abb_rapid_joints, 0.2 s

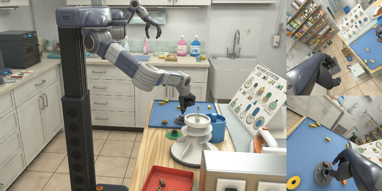R joints 30 67 -104 80 83 -38 -22, 485 -6 66, -1 -1 -100, 35 94 -1, 7, tips 15 31 125, 15 63 126, 6 43 74, -10 40 66, -22 39 59. L joints 104 74 -34 116 94 -110 5, 282 422 406, 0 0 -100, -100 0 0, 40, tips 15 -19 124, 21 -74 125, 4 -75 125, -12 -75 122, -27 -77 109. Torso joints 745. Base. Camera 406 -1359 635, -10 94 -34, 99 10 0
T_ROB_R: MoveAbsJ [30.3,67.1,-103.9,80.0,82.5,-38.5,-21.9], vmax, fine, tool0;
T_ROB_R: g_MoveTo 7.1;
T_ROB_R: Set_thumb [14.5,31.0,124.7];
T_ROB_R: Set_index [15.3,63.0,125.6];
T_ROB_R: Set_middle [6.3,43.3,74.3];
T_ROB_R: Set_ring [-9.8,40.2,65.8];
T_ROB_R: Set_little [-21.5,39.4,59.2];
T_ROB_L: MoveAbsJ [103.7,73.7,-34.4,116.3,94.2,-109.6,5.4], vmax, fine, tool0;
T_ROB_L: g_MoveTo 39.9;
T_ROB_L: Set_thumb [15.2,-19.5,123.9];
T_ROB_L: Set_index [21.0,-74.2,125.1];
T_ROB_L: Set_middle [4.1,-74.6,125.2];
T_ROB_L: Set_ring [-12.4,-74.9,121.7];
T_ROB_L: Set_little [-27.4,-77.3,109.5];
Set_torso [745.1];
Set_base [0.0,0.0,0.0];

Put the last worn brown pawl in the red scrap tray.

T_ROB_R: MoveAbsJ [27.3,65.3,-103.6,76.3,82.8,-36.8,-23.9], vmax, fine, tool0;
T_ROB_R: Set_index [15.1,63.3,125.6];
T_ROB_R: Set_middle [6.2,43.1,74.8];
T_ROB_R: Set_ring [-9.9,40.2,65.8];
T_ROB_R: Set_little [-21.3,39.6,58.9];
T_ROB_L: MoveAbsJ [103.8,73.7,-34.3,116.4,94.3,-109.7,5.5], vmax, fine, tool0;
T_ROB_L: g_MoveTo 40.2;
T_ROB_L: Set_thumb [15.3,-19.2,124.0];
T_ROB_L: Set_index [21.0,-73.4,125.4];
T_ROB_L: Set_middle [4.1,-75.2,124.9];
T_ROB_L: Set_ring [-12.4,-74.7,121.7];
T_ROB_L: Set_little [-27.2,-77.7,109.4];
